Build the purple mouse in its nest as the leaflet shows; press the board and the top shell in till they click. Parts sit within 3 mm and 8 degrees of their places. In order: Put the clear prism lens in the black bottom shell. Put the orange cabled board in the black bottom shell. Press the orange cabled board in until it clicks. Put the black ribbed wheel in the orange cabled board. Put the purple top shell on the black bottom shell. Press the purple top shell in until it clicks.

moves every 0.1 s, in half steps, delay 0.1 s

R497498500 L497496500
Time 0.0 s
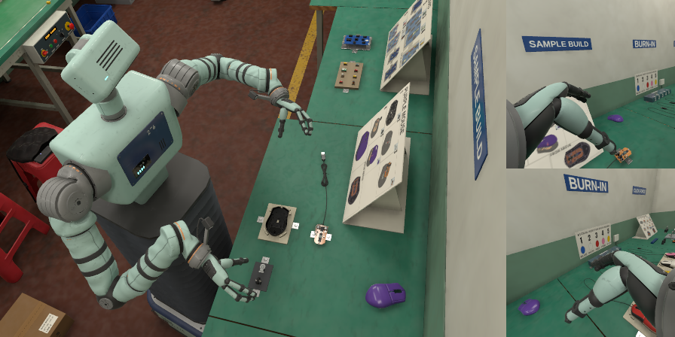C550 R465741367581558510519491402081t513490603i518589604m503590605e368764373 L500732476498565424418542539081t513510603i518411604m503411605e436734571

B500498504
B501494515
R497496497 B503489531
B504483545
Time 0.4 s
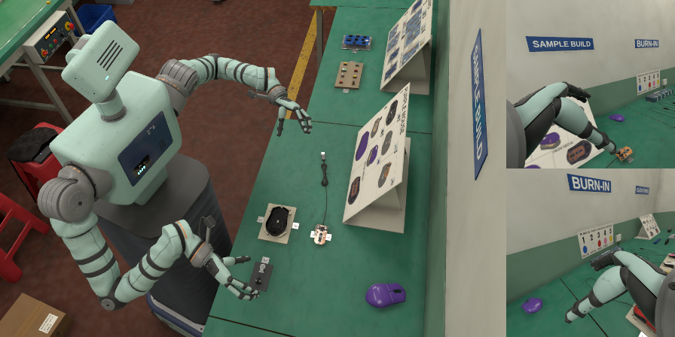C550 R468741368581558512522491403081t513490603i518589604m503590605e369764371 L499732479500565424417542536081t513510603i518411604m503411605e433734571

B505478556
L496496493 B506475564
B507474569
B507473571
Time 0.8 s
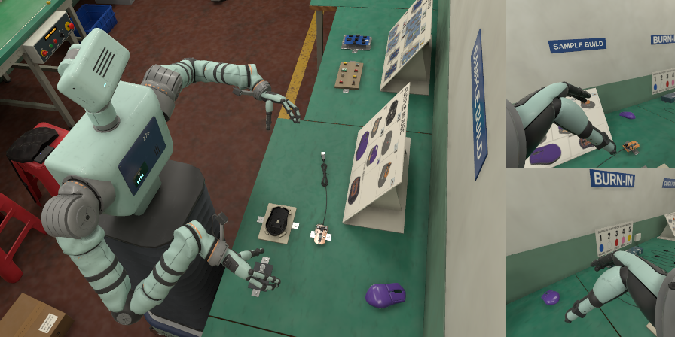C550 R480741374577558527539491408081t513490603i518589604m503590605e381764361 L491732488513565425412542521081t513510603i518411604m503411605e412734569

B507474569
B506476563
B505479554
B504484542
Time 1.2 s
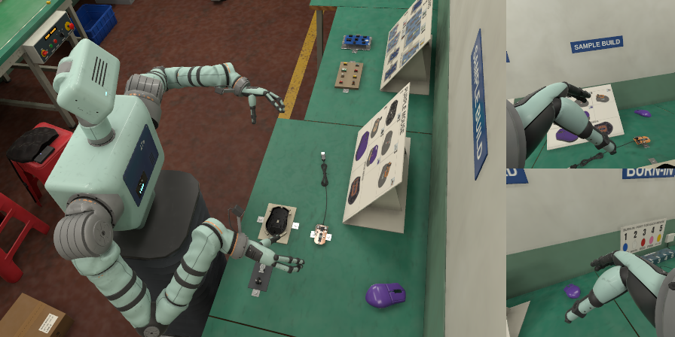C550 R492741384570558542556491418081t513490603i518589604m503590605e399764352 L480732499528565429409542502081t513510603i518411604m503411605e385734561

B503489528
B501495513
hold
hold
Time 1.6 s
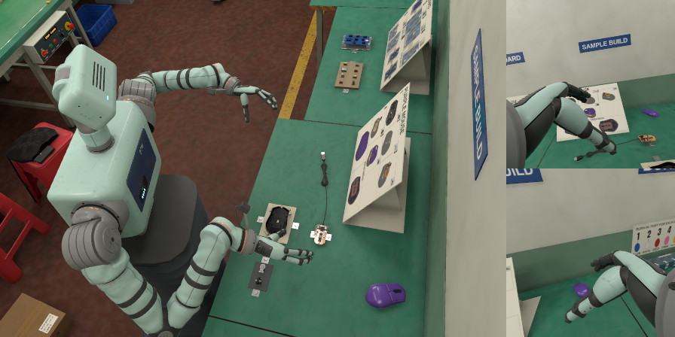C550 R496741388567558547562491422081t513490603i518589604m503590605e407764349 L476732501533565432409542496081t513510603i518411604m503411605e375734556

hold
hold
hold
hold
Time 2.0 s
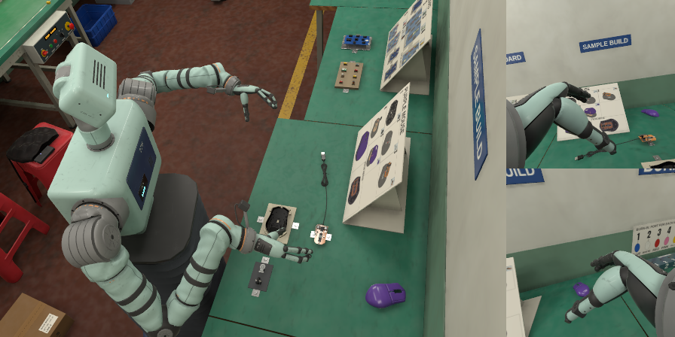C550 R496741389567558546562491422081t513490603i518589604m503590605e407764349 L476732502533565432409542496081t513510603i518411604m503411605e375734556

hold
hold
hold
Rm500497500
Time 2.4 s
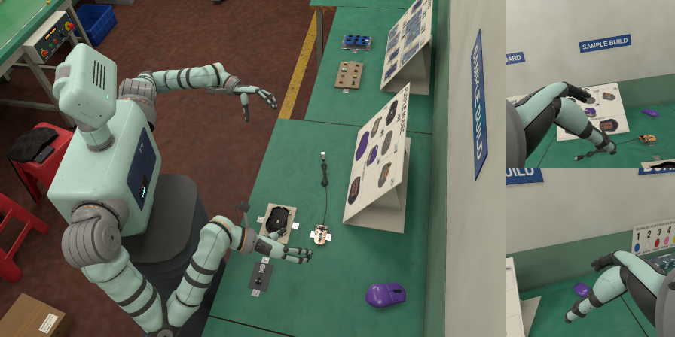C550 R496741389567558546562491422081t513490603i518589604m503590605e407764349 L476732502533565432409542496081t513510603i518411604m503411605e375734556

Ri498500500m500480498
Ri496500500m501457483
Ri496500500m502453463
Ri497500500m501470463
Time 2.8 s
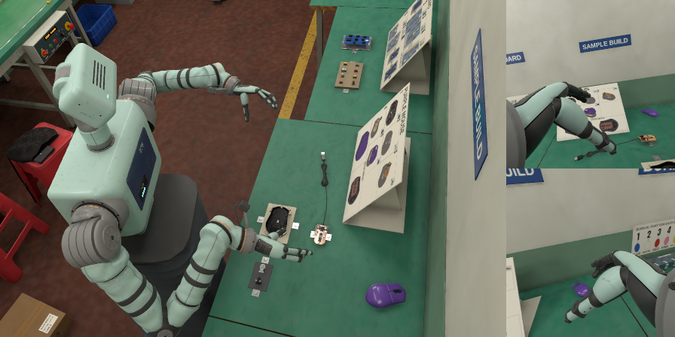C550 R496741389567558546562491422071t513490603i515589604m504557597e407764349 L476732502533565432409542496081t513510603i518411604m503411605e375734556

Rm501489477
hold
Rm500499495
hold
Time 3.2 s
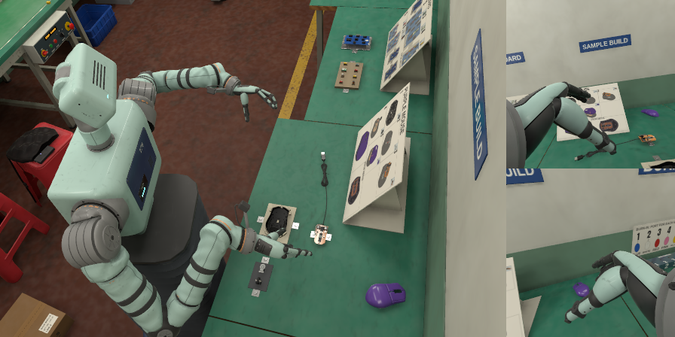C550 R496741389567558546562491422061t513490603i513589604m505537566e407764349 L476732502533565432409542496081t513510603i518411604m503411605e375734556

Lt509494502i500496498m500498500
Lt536473499i501487494m500491498
Lt550447486i503476485m500478494
Lt538428469i504474481m500471487
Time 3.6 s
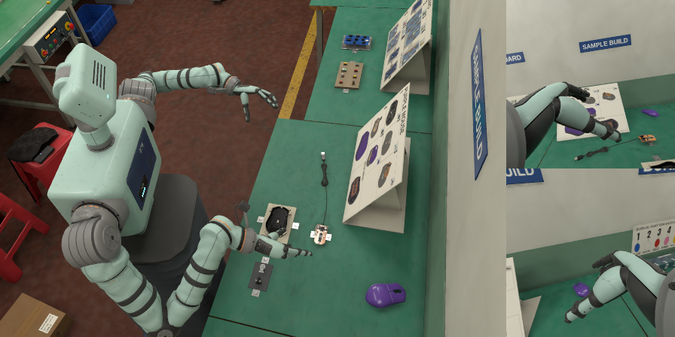C550 R496741389567558546562491422061t513489603i513589604m505537562e407764349 L476732502533565432409542496080t535497605i518404601m503405604e375734556

Lt502426460i504480483m500476487
Li502489489m500486490
Lt487478487i501497496m500492494
Lt492495499i498504504m500498498
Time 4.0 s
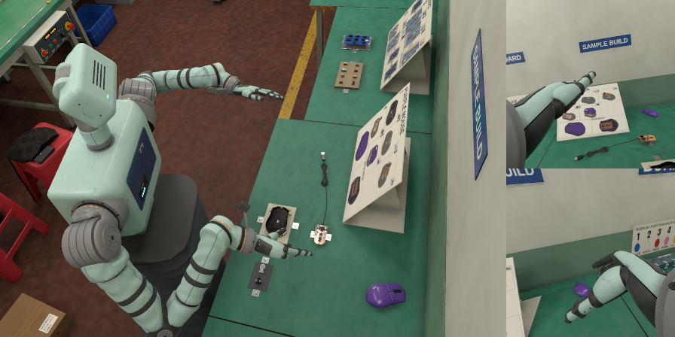C550 R496741389567558546562491422061t513489603i513589604m505537562e407764349 L476732502533565432409542496027t555418565i522382585m503377591e375734556

Lt496508507i493525517m500522512
Lt490520510i492553521m500567510
Lt481531507i495562514m502583479
Lt472538496i499547503m502561462
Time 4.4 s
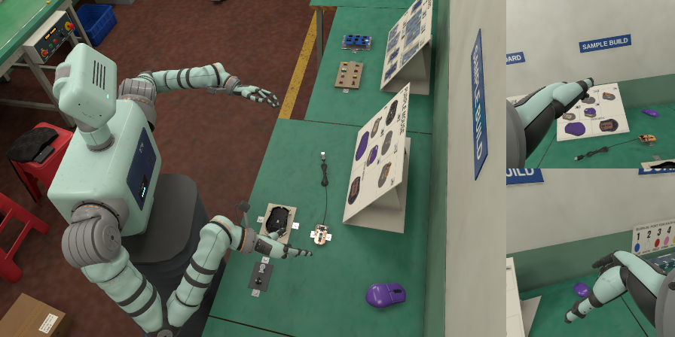C550 R496741389567558546562491422061t513489603i513589604m505537562e407764349 L476732502533565432409542496000t545428574i514421607m503420604e375734556

Li500524498
hold
Li500503499m500502494
Li500504499m500501496
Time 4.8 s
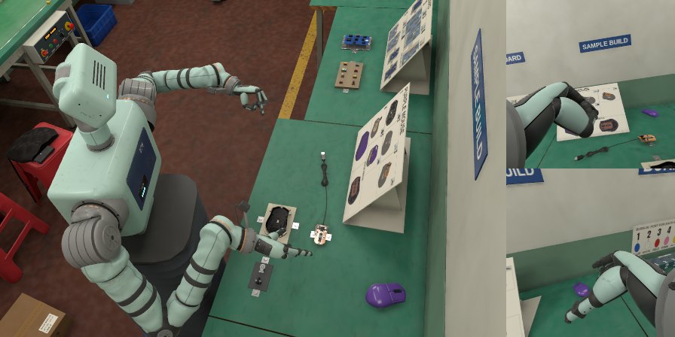C550 R496741389567558546562491422061t513489603i513589604m505537562e407764349 L476732502533565432409542496000t520461569i514456606m505463565e375734556

R500496497 Lt499502499
R503488494500502494500 Lt499501499m500500499
R507478490500504486500 Li500501500
R512468486500506477500e499500499 Lt499500500
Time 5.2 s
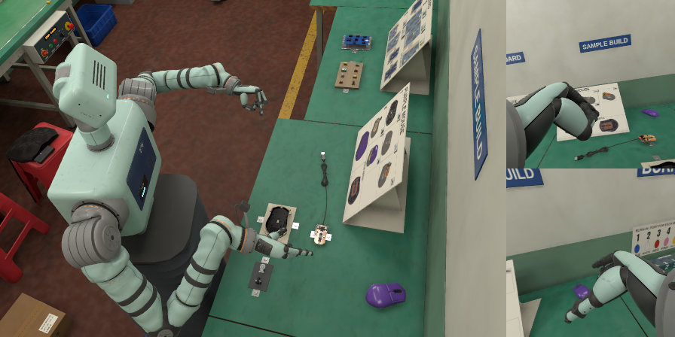C550 R496740388568557546561490422061t513489603i513589604m505537562e407764349 L476732502533565432409542496000t519463568i514459605m505464562e375734556

R516456485499508470500e499498496
R516444485501508463500e499500499
R513434487499506456500e497500500
R507424490498504449500e497502497
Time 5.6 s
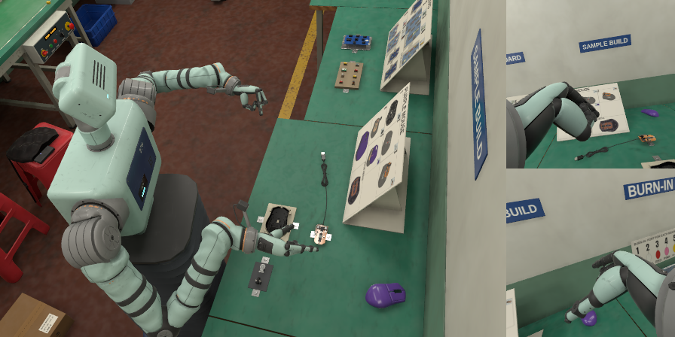C550 R501729385583538542552476418061t513489603i513589604m505537562e407764349 L476732502533565432409542496000t518462567i514460605m505464562e375734556

R501414499495498443500e497500497
R493410510492492440500
R483412522491484439500
R471420539485474439500
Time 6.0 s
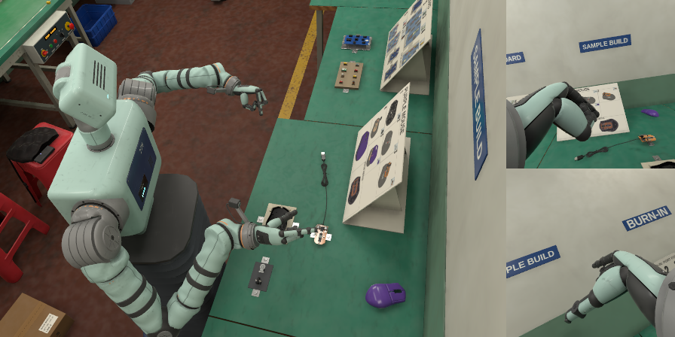C550 R501709386590503544540453421061t513489603i513589604m505537562e407764348 L476732502533565432409542496000t518462567i514460605m505464562e375734556

R459432559480464442500e493502498
R452452574473456449500e494502503
R449480588464450460500e494502500
R446512597455444474500
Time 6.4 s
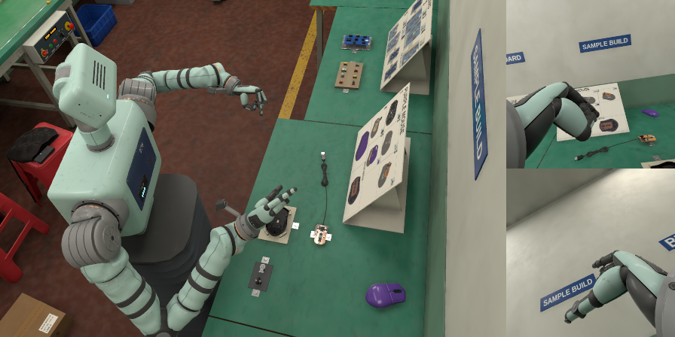C550 R492697401570479568535426442061t513489603i513589604m505537562e406764347 L476732502533565432409542496000t518462567i514460605m505464562e375734556

R447544598448442489500e494500497
R450576595441442505500e500498492
R450606587435444522500e503496492
R451632573430450540500e504494490
